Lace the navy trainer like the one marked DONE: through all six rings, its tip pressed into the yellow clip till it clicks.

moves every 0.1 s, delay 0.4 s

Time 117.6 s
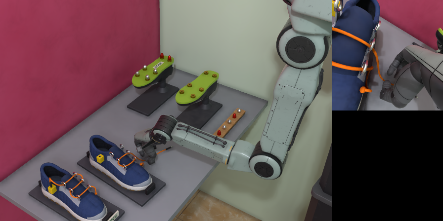C536 R478769547501600500449500586007t522538629i524574631m508553590r486549579e574710485

hold
hold
hold
hold
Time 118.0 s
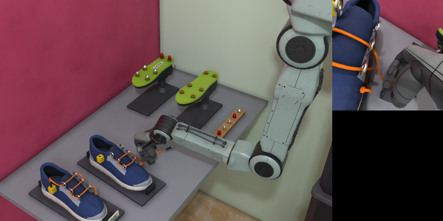C536 R478769547501600500449500586007t522538629i524574631m508553590r486549579e574710485

hold
hold
hold
hold
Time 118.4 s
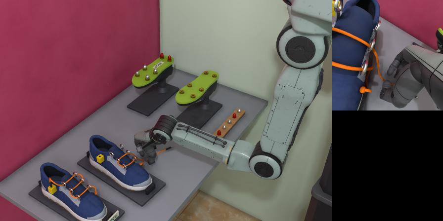C536 R478769547501600500449500586007t522538629i524574631m508553590r486549579e574710485

R501499500499498500500
R504494503499490500500
R507488506499481501500
R507489505498477501500
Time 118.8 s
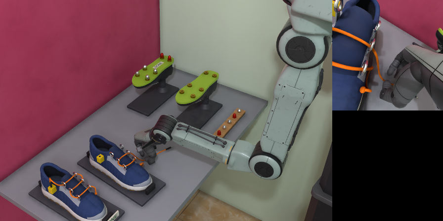C536 R478769547501600500449500586007t522538629i524574631m508553590r486549579e574710485

R504495502498476500500
R502498501499475500500
R501499501499474500500
R501500500498473499500
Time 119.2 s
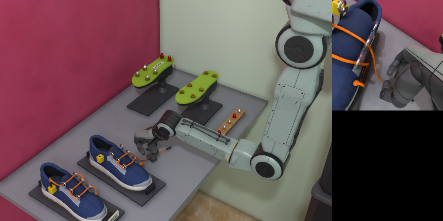C536 R480766548500600499436501577007t522538629i524574631m508553590r486549579e576710484

R501500500497473499500
R501499501497472500500
R501499500498469500500
R501500500498466499500
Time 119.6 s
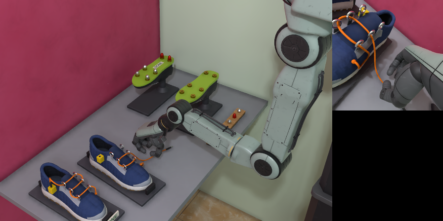C536 R481764549501600497412502547007t522538629i524574631m508553590r486549579e576710486

R501500500497462499500
R501499500496460499500
R501499500496459499500
R502500500497459499500
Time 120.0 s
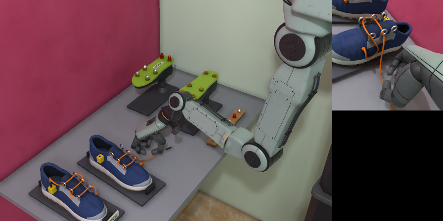C536 R482764548503600495400504504007t522538629i524574631m508553590r486549579e570709493

R502500500497458498500
R502499500497458498500
R504500503497459498500
R508501507498459498500
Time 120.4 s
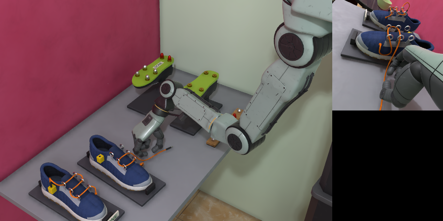C536 R482764548507600494416503447007t522538629i524574631m508553590r486549579e558704508

R514503513499460497500
R519505518500461497500
R520505520501461497500
R521505521502461496500
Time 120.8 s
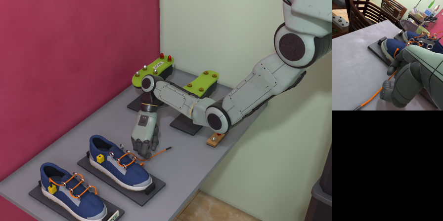C536 R484764549511599496465500407007t522538629i524574631m508553590r486549579e543694521

R516504516501471497500
R507502506501487498500
hold
R501500500
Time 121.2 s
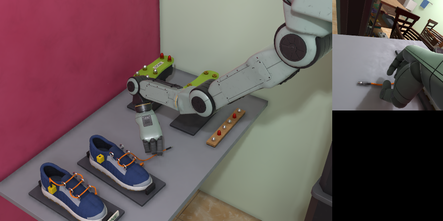C536 R491766557514599503524500403007t522538629i524574631m508553590r486549579e531684528

hold
R502505501500497500500
R506511502500494500500
R506513501501494500500
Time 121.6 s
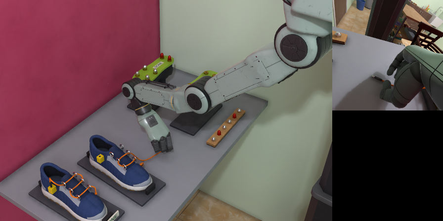C536 R495767561515599507549499413007t522538629i524574631m508553590r486549579e528682528

R502512500
R500508500
hold
hold
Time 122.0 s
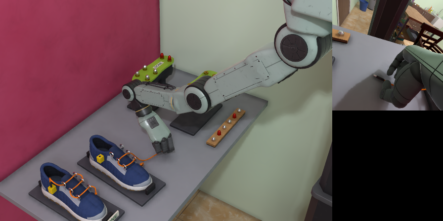C536 R497769561514599508553499415007t522538629i524574631m508553590r486549579e528682528

Rt500501500i500498500
Rt500504500i501495500
hold
Ri501495500
Rt500503500i500495500
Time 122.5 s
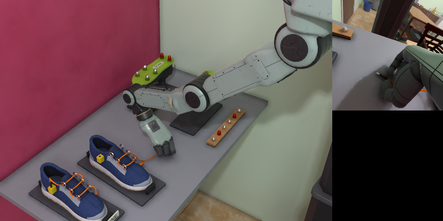C536 R497773561514599510555500416006t522538629i524574631m508553590r486549579e527680528

Ri500495500
Rt500503500i500495500
Rt500503500
Rt500504500
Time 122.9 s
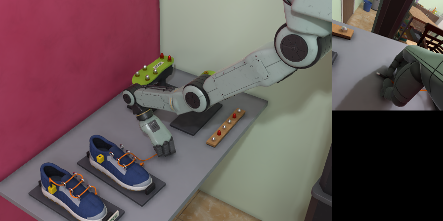C536 R497773561514599509555500416000t522542628i525568631m508553590r486549579e527680528

Rt500501499i500498499m500500499
Rt500504498i501495498m500500497r500500498
Rt500504498i501494497m500499496r500500496
Rt501505498m500500496
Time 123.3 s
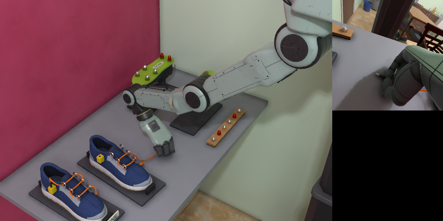C536 R497773561514599510555500416000t522545629i525564631m508553590r486549579e527681528

Rt501506497i501494497m500500496r500500497
R500501500m500500496r500500497
Rt501504498i501496498m500500496r500500497
Rm500500496r500501497
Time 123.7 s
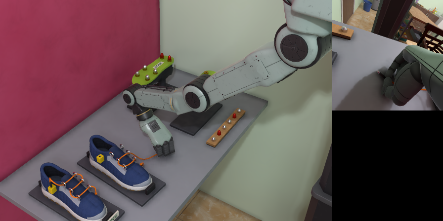C536 R497773561514599509555500416000t522546628i525562631m508552586r486549576e527681528

Rt500506497i501495497m500500496r500501497
Rt501506497i501494497m500500496r500501497
Rt501507497i501493496r500501497
Rm500501498
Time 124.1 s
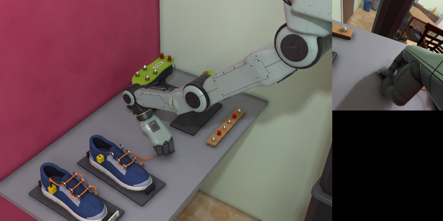C536 R497773561514599509555500416000t522546628i525562631m508553581r486549573e527680528

Rr500501498
Rm500501499
Rr500501499
hold
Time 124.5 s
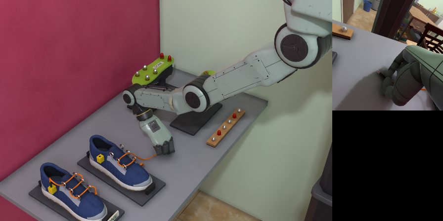C536 R497773561514599509555500416000t522546628i525562630m508553577r486550569e527680528

hold
hold
hold
hold
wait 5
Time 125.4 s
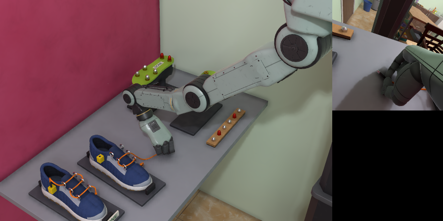C536 R497773561514599509555500416000t522546628i525562630m508554576r486552567e527680528

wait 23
R499497499503506500500
R499494498506512501500
R499492498507514502500
R499491497506514502500t501508496
R498490497508515502500
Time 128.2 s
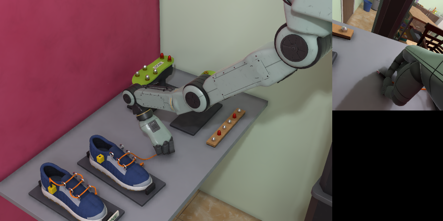C536 R497773561514599509555500416000t523546628i525562630m508554576r486552567e527680528

R497488497510519503500
R496486496511522503500
R496484497512526504500
R495481497513530504500
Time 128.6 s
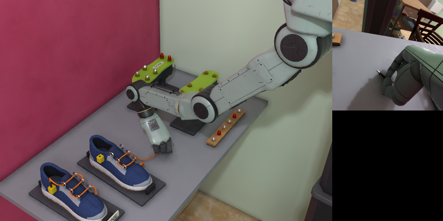C536 R497769560514598516537510408000t523546629i525562631m508554576r486552567e534688523

R494477499511532503500
R492474502509533504500
R492471507505534504500
R492467510501534503500
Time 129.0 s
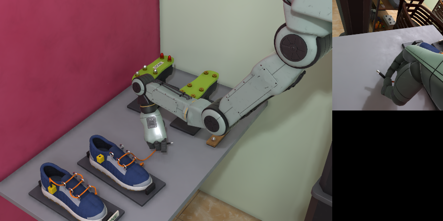C536 R495763560517595527503527404000t523546629i525562631m508554576r486552567e543696516

R492465512500534503500
R492464513499535504500
R491463512499535506500
R491462511500534507500
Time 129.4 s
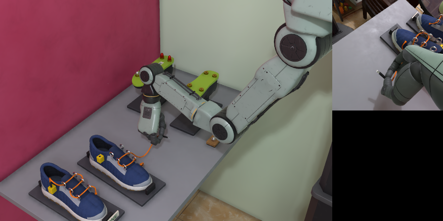C536 R492751560527592529455538419000t523546629i525562631m508554576r486552567e548699513

R490461509501533508500
R488459506501532511500
R487458503503531514500
R486456501505530516500
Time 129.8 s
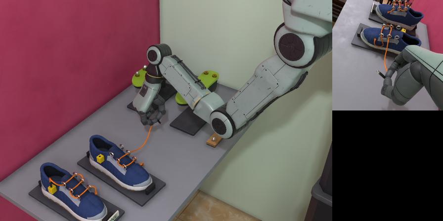C536 R488735565531594512418533454000t523546629i525562631m508554576r486552567e548698517

R484455499506529518500
R483455497507529519500
R482456496507528519500
R482459495507527519500
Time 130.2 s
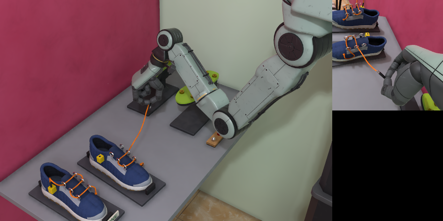C536 R483717568518598501402518501000t523546629i525562631m508554576r486552567e551699517

R486485491507521513500
R492518485507513506500
R496540482506506500500
R498549482505502497500
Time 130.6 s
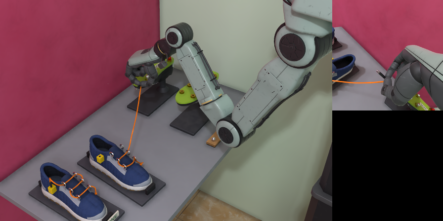C536 R474696567491599508411488544000t523546629i525562631m508554576r486552567e553702510

R499552482505501497500t500505497i501495497
R500553482505501497500t500504498i501495498
R500552482505502497500i501496498
R499550482504502497500m500500501r500500501
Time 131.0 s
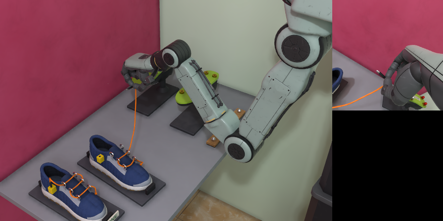C536 R469699562482596520425473561000t523546629i525562631m508554576r486552567e559707497

R498544483503501497500
R496537486502500498500t500505497i501495497
R493529488t500506497
R493524489t500504498i500497498
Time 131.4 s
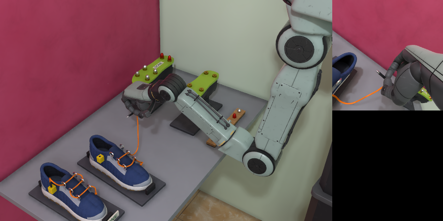C536 R469722555488595528426472561000t523546629i525562631m508554576r486552567e572710486

R495515493r500499501
Rm500500501
hold
hold
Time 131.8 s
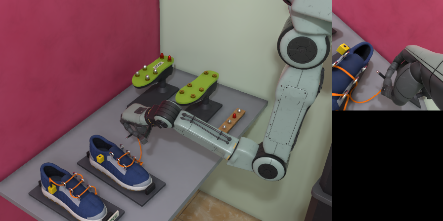C536 R468739548491595531425473561000t523546629i526562631m508554577r486552568e576710483

hold
R497499497
R495498493
R494499492
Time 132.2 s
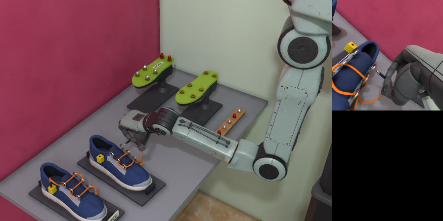C536 R466743546491595531425473561000t522546629i525562631m508554577r486551569e577710483

R494500492
R494500493499499501500
R494500493498499502500
R496500496
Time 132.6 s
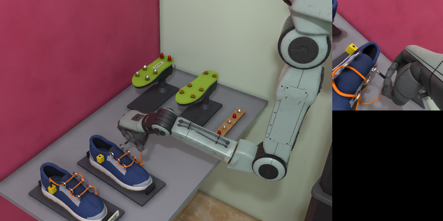C536 R465743545491595531425473561000t522546629i525562631m508554578r486551569e576710483

hold
R500500500499500500500
hold
hold
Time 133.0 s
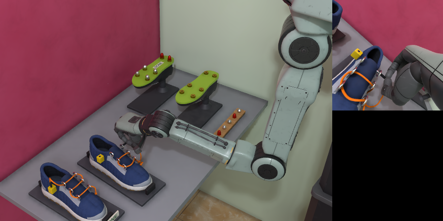C536 R462743541489595530425473560000t522546629i525562631m508554578r486551569e575710483

hold
R499501498499499501500
R497501496498499502500
R496500496498499502500
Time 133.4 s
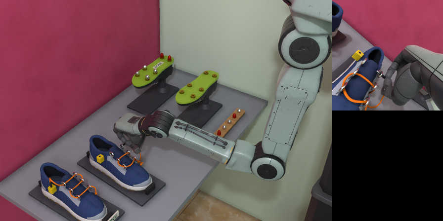C536 R462743541489595529425473561000t522546629i525562631m508554578r486551569e575710483

R496500496498499502500
R498500497
hold
hold
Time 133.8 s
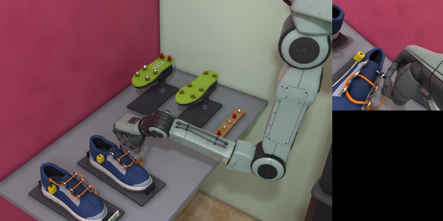C536 R461743540487595527425473560000t522546629i525562631m508554578r486551569e575710483

Rm500499501r500500501
Rt500501499i500500499m500499503r500499503
Rt500497500i499507500m500499504r500499506
Rt500493500i499511500m499500509r500499507
Rr500499507
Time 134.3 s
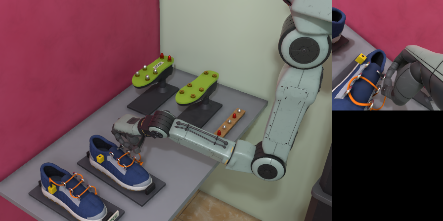C536 R460743539485596525425473560000t522546629i525562631m508554578r486551569e575710483

Rm500500506r500499505
hold
Rm500500502
hold
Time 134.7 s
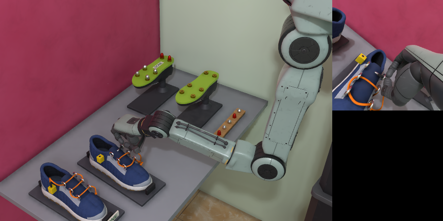C536 R460743539485596525425473560000t522543629i525568630m508552583r486550575e575710483

hold
hold
hold
hold
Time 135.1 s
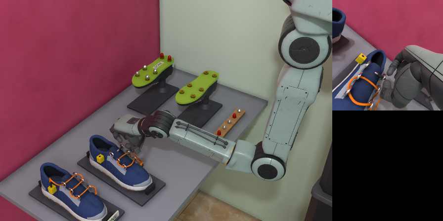C536 R460743539485596525425473560005t522539629i524573631m508552589r486549580e575710483

hold
hold
R500492500498499503500t500499500i500501500
R500485499497498505500t500498500i499503500
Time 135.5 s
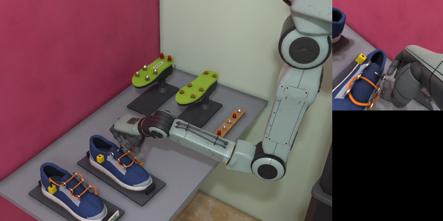C536 R460743539485596525425473560005t522539629i524573631m508553589r486549580e575710483

R498488493497498506500
R496496486497498506500
R495503488497498506500t500499500
R496509493497499506500
R498515497
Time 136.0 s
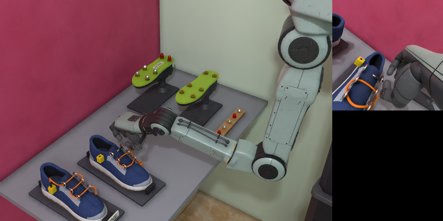C536 R460740539481596523425471560007t522538629i524575631m508553589r486549580e576710483

R500517499499500501500
R500511500
hold
hold
